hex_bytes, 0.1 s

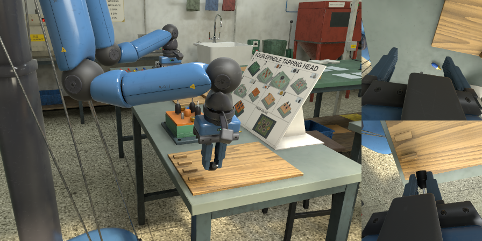R 76 338 664, -6 98 19, 97 1 26, 21. L -48 300 1389, 0 100 0, 94 0 33, 94. Base. Camera 415, 0 33 94, 100 0 0

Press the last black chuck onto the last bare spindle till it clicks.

8168158057F17317F1FFF800800800800800800012800800800
